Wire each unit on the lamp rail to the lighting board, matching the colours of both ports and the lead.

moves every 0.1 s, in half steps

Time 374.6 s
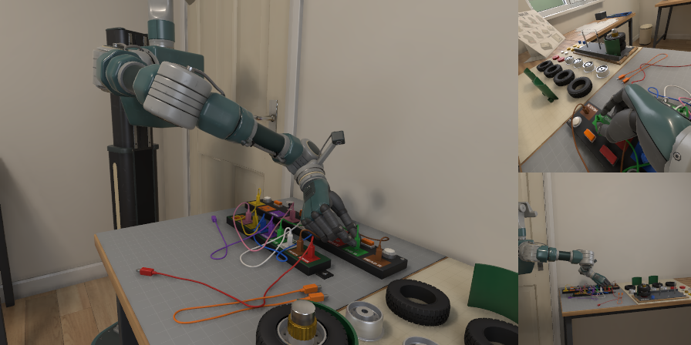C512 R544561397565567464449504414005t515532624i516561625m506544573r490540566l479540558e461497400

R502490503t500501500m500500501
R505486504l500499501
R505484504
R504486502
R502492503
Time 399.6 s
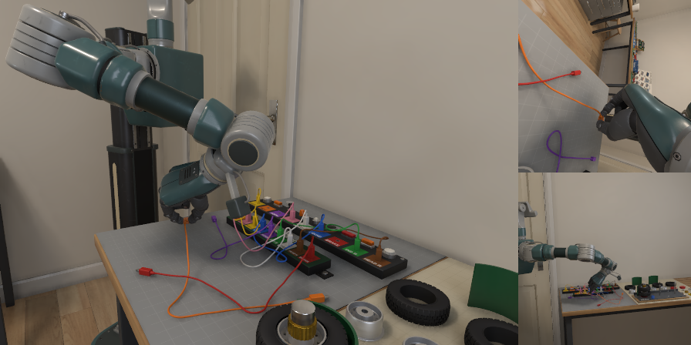C512 R465551396490579560401500484000t515537624i516558625m507545564r490543557l478542552e420481379

R520448532469482495500e516444506
R522464538468482493500
R524480542468482493500
R524490542470482492500
R524496542471482491500
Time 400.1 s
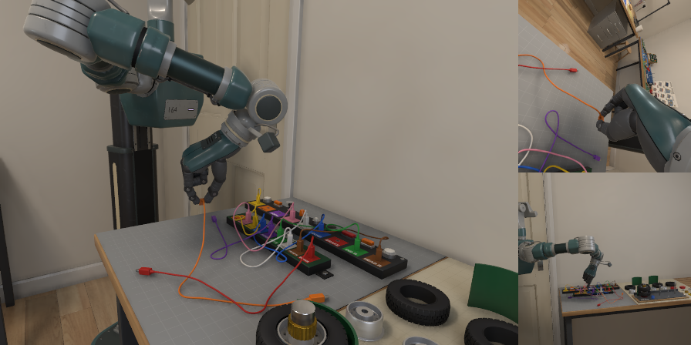C512 R471545405488594533405500468000t515537624i516558625m507545564r490543557l478541552e426470381

R523498543471482491500
R523498543470482489500
R523498543471482486500
R522498541472482485500
R522498541472482485500e545480522
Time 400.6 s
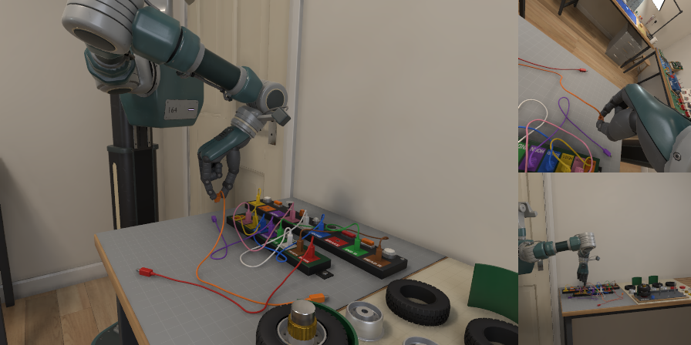C512 R477545414497600505412500452000t515537624i516558625m507545564r490543557l478541552e437466386

R520498542471482484500e551480528
R520498542473482482500
R520500542473482482500
R520502539475482481500
R520504539475482481500
